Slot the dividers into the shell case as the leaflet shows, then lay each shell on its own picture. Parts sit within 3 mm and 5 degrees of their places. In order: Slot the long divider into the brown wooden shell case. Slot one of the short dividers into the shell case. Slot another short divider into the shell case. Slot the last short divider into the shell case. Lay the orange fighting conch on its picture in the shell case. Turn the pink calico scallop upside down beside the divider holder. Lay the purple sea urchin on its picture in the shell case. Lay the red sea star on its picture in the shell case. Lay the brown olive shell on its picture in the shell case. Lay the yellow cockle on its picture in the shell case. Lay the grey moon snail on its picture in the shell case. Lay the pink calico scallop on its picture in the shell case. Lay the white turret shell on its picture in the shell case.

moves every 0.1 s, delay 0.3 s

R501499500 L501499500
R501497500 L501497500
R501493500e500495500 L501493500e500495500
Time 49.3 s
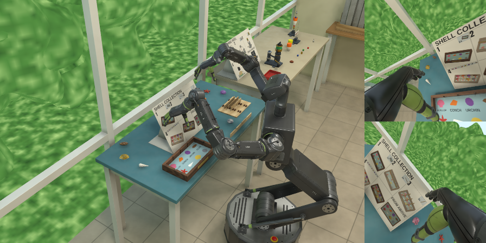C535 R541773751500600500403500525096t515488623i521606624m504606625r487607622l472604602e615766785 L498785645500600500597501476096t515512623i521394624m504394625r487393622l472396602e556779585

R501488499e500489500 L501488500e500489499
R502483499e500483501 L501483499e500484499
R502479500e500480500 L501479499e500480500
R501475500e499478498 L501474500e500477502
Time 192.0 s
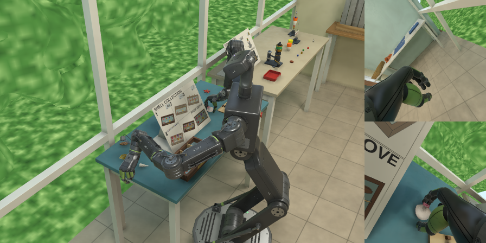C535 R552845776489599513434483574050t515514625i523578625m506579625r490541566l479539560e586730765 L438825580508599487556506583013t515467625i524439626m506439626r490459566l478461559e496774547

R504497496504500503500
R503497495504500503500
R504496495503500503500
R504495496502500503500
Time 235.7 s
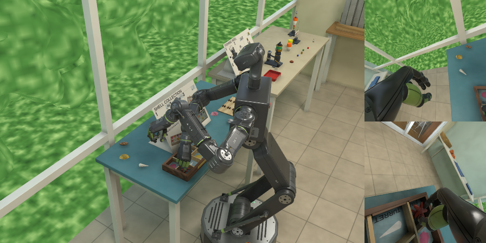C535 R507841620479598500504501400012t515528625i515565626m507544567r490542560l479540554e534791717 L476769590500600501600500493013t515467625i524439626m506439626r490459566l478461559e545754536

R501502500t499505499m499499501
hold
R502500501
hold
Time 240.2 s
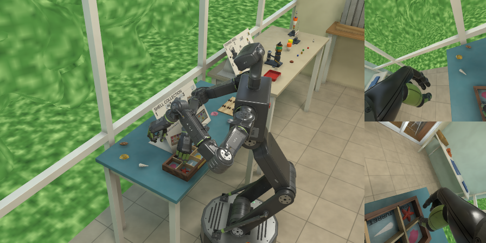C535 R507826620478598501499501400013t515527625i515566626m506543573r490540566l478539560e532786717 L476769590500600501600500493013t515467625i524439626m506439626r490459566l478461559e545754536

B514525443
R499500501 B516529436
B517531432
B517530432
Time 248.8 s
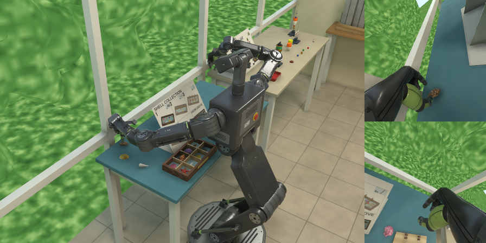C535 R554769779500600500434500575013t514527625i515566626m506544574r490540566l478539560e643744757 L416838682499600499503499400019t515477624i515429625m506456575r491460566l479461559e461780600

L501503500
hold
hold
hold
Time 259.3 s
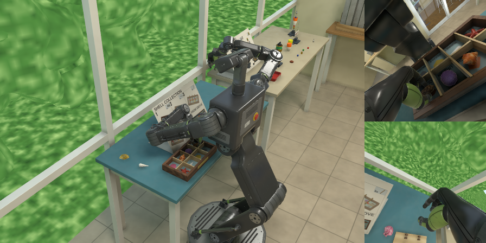C535 R554769779500600500434500575013t514527625i515566626m506544574r490540566l478539560e643744757 L524844676500600501418499558007t515468623i516436625m507456564r490458558l478459552e471793628

L499500499t500513502i499490501
Lt500513501i499489501
L499500498t500514501
Lt500515501i498488501
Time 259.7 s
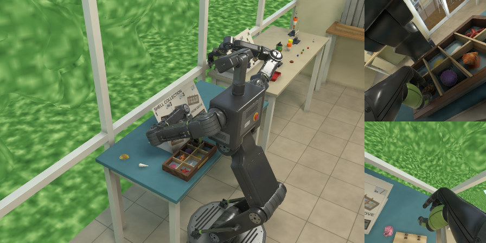C535 R554769779500600500434500575013t514527625i515566626m506544574r490540566l478539560e643744757 L524844676500600501418499558008t515469624i516436625m507456564r490458558l478459552e471793628

hold
Lt500516502i498487501
Lt500517502
Lt501518502i499486502
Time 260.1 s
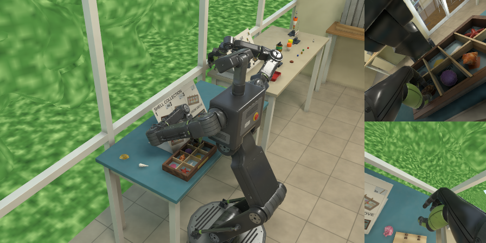C535 R554769779500600500434500575013t514527625i515566626m506544574r490540566l478539560e643744757 L524844676500600501418499558007t515469623i516436625m507456564r490458558l478459552e471793628

L499499499i499485501
Lt501519501
L499498499i499485501
Lt501520501i499484501
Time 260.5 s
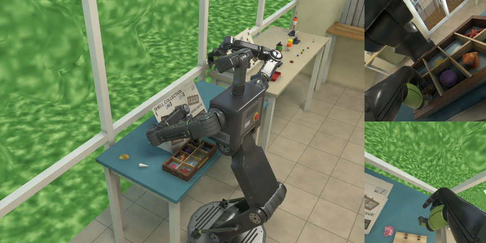C535 R554769779500600500434500575013t514527625i515566626m506544574r490540566l478539560e643744757 L524844675500600501418499558008t514469624i515436625m507456564r490458558l478459552e471793628

L499493499t501521501i499483501
L499487499i498483501e496492502
L498480496500502500500i498485501e495488503
L495470494500506500500t500513501e494484504
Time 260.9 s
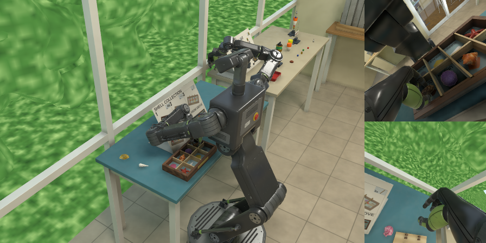C535 R554769779500600500434500575013t514527625i515566626m506544574r490540566l478539560e643744757 L524844675500600501418499558010t515470623i516435625m507456564r490458558l478459552e471793628

L491469488500514500500t500508501i500497501
L487478481499524500500t500492501i501510500m500500503r500500502l500501502e493479505
L485488476499530500500t499486500i501513499m500500506r500502503l501502503e491469506
L485493476500530500500t500487499i501511499m500500506r500501506l501502504e490461505
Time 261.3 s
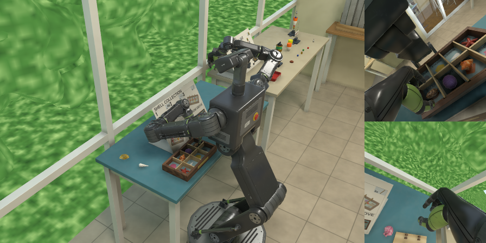C535 R554769779500600500434500575013t514527625i515566626m506544574r490540566l478539560e643744757 L522833674500600501423499563035t516488625i514419626m507456564r490458558l478459552e468788629

L487498479499526500500m500500506l501502503e493469504
L490505484499519500500m500501504r500500504l500501503e497482503
L494508489499512500500t500499500e499492502
L497507494m500500502r500500502l500500502e500493503
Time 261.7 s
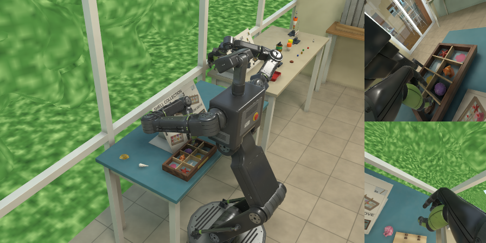C535 R554769779500600500434500575013t514527625i515566626m506544574r490540566l478539560e643744757 L516829665500600501456499590016t515475625i515432625m507456570r490460562l479461555e464775630

L499505498500502500500e500495503
hold
Ll500499501
hold
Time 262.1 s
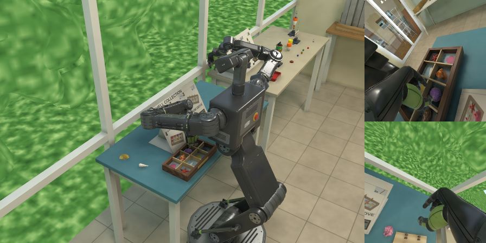C535 R554769779500600500434500575013t514527625i515566626m506544574r490540566l478539560e643744757 L513832661500600500470500595014t515474624i515433625m507457574r490460565l479462558e463770631

hold
L500500498t500509500i500491500
L501503498500501500500
L501504498500503500500
L501504498501503500500
L500504498501503501500
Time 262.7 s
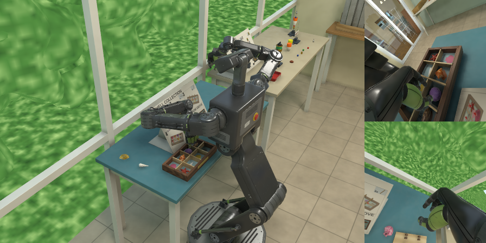C535 R554769779500600500434500575013t514527625i515566626m506544574r490540566l478539560e643744757 L513832661500600500471500596016t515475624i515432625m507457574r490460566l479461559e464769631

L500505498500503501500
L501504498500503500500
L501504498500503500500
L500504498
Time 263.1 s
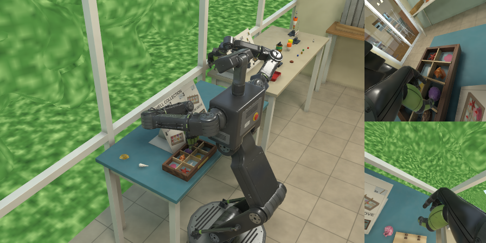C535 R554769779500600500434500575013t514527625i515566626m506544574r490540566l478539560e643744757 L514834661500600501475499597027t515483624i515424625m507457574r490460566l479461559e464770632

L500504499501501500500
L500505499
L500505498
L500504498
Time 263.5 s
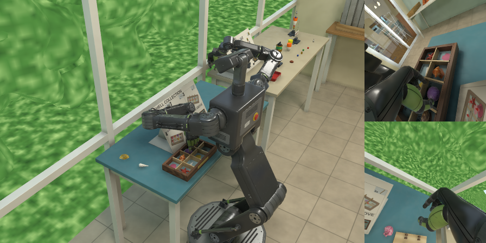C535 R554769779500600500434500575013t514527625i515566626m506544574r490540566l478539560e643744757 L514837661499600500479500598027t515483624i515424625m507457574r490460566l479461559e465772633

L500504499
L500504499
L500504499
L501504499
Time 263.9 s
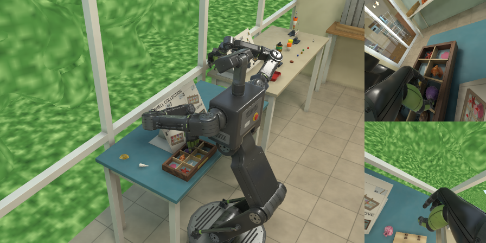C535 R554769779500600500434500575013t514527625i515566626m506544574r490540566l478539560e643744757 L514839660500600501479499598027t515483624i515424625m507457574r490460566l479461559e465773633

L501505499
L500505499
L500504499
L500504498
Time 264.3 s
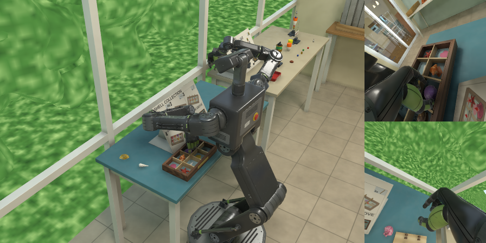C535 R554769779500600500434500575013t514527625i515566626m506544574r490540566l478539560e643744757 L514841661499600501479499598027t515483624i515424625m507457574r490460566l479461559e465774633

L500504498
L500503499
L500502499
hold
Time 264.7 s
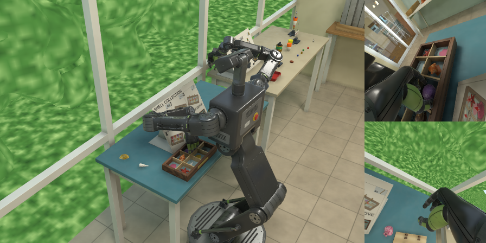C535 R554769779500600500434500575013t514527625i515566626m506544574r490540566l478539560e643744757 L514844661500600501479499598027t515483624i515424625m507457574r490460566l479461559e466776633

hold
hold
Lt501495500i500505500
hold
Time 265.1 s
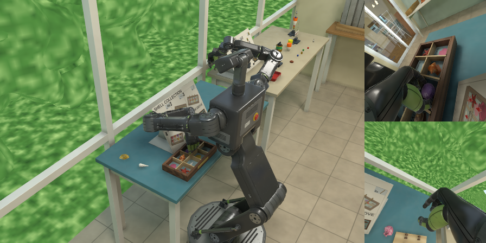C535 R554769779500600500434500575013t514527625i515566626m506544574r490540566l478539560e643744757 L514844660499600501479498598026t515482624i515424625m507457574r490460566l479461559e466776633

Lt500495500i500505500
Lt500497499
Lt501493499i501508499m500500497r500500497l500500498
Ll501500497
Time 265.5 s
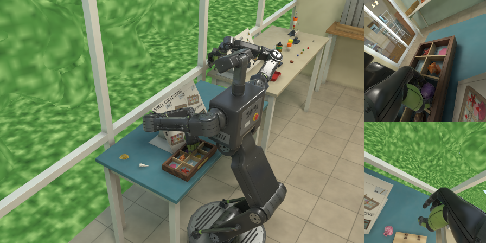C535 R554769779500600500434500575013t514527625i515566626m506544574r490540566l478539560e643744757 L514844660499600501479499598023t515479624i515426626m507457574r490460566l479461559e466776633

Lt501492499i501509498m500500497r500500497
Lm500500497r500500497l501499498
Lm500500497r500500497l500500498
Lt500494499i500505499m500500497l500500498
Lt500495499m500500497r500499498l500499498
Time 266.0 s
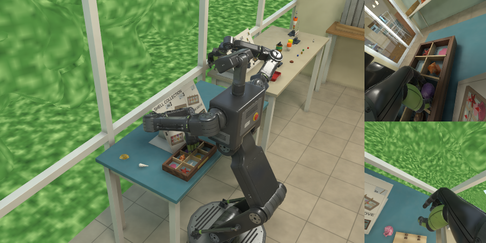C535 R554769779500600500434500575013t514527625i515566626m506544574r490540566l478539560e643744757 L514844660499600501479499598022t515479624i515427626m507456571r490460563l479461557e466776633

Lm500500499l500499499
Lr499499500
hold
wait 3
L500499499
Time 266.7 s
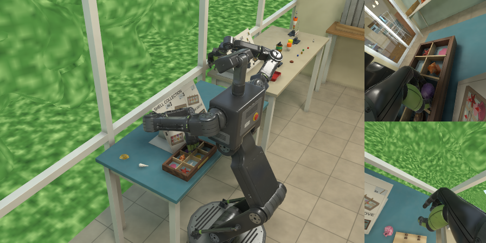C535 R554769779500600500434500575013t514527625i515566626m506544574r490540566l478539560e643744757 L514845660499600501479499598023t515479624i515427625m507456567r490459560l478459554e466776633

L500498499
L500498499500501500500
L499498499500504500500
L499499499500505500500
L500500499
L500502499
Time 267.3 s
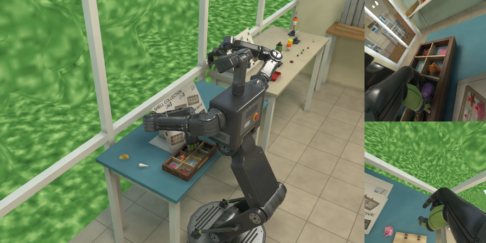C535 R554769779500600500434500575013t514527625i515566626m506544574r490540566l478539560e643744757 L514844661500600501481499598023t514479624i515427625m507456567r490459560l478459554e466776633

L500503499
hold
L500499499
hold
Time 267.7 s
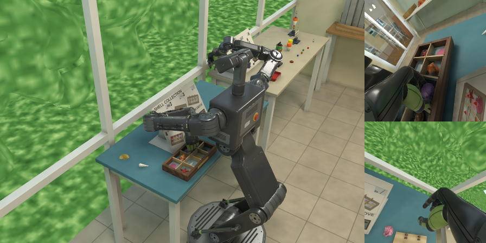C535 R554769779500600500434500575013t514527625i515566626m506544574r490540566l478539560e643744757 L514845661500600501484499599023t515479624i515427625m507456567r490459560l478459554e466776634

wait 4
Lt500496500i501504500l500500501
Lt500499500i500501500l500500501
Lt500501500i500499500l500500499
Lt500503500i500497500l500500499
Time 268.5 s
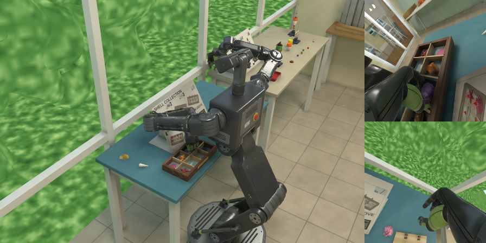C535 R554769779500600500434500575013t514527625i515566626m506544574r490540566l478539560e643744757 L514845661499600501484499599023t514479624i515427625m507456567r490459560l478459554e466776634

hold
hold
Lt500504500
Li500497500
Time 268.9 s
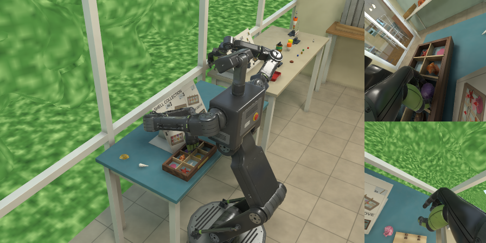C535 R554769779500600500434500575013t514527625i515566626m506544574r490540566l478539560e643744757 L514845661500600501484499599023t514479624i515425625m507456567r490459560l478459554e466776634

Lt500505500
Lt500506500i500496500
hold
Lt499507500i500495500
Lt499508500
hold
Lt499509499i500494499
hold
Lt499510500i500493500
L500499499t499511500i500492500
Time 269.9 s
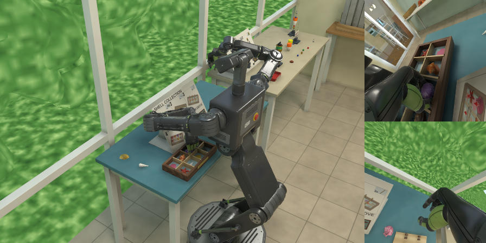C535 R554769779500600500434500575013t514527625i515566626m506544574r490540566l478539560e643744757 L514845661499600501484499599024t515480624i515425625m507456567r490459560l478459554e466776634

Lt498512500
Lt498512500i500492500
Lt498513500i501491500
L500498499
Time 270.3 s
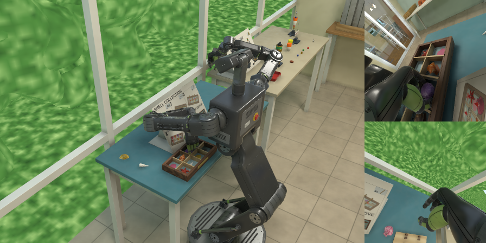C535 R554769779500600500434500575013t514527625i515566626m506544574r490540566l478539560e643744757 L514845660499600501484499599024t515480623i514425625m507456567r490459560l478459554e466776634

L500496499t498514500
L499490499i501490501
L499482499500500500500t496514500
L498473497499496500500
L498467496500490500500t498505500i500499500
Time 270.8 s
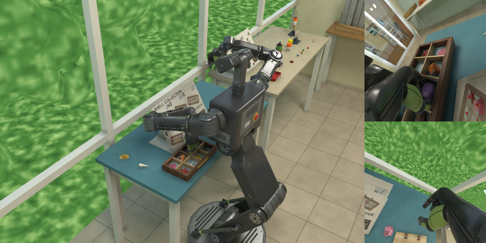C535 R554769779500600500434500575013t514527625i515566626m506544574r490540566l478539560e643744757 L514843660499600501483499599029t516483624i514423625m507456567r490459560l478459554e466776634

L497475492500481500500t501495501i500504500m500500502r500500502l501500501
L496487489500472499500t502491501i500507500m500500504l501502503
L495494488500468499500t502491501m500500505l501501504e490498464
L495496488500467500500m500500504r500500502l500501504e491495462
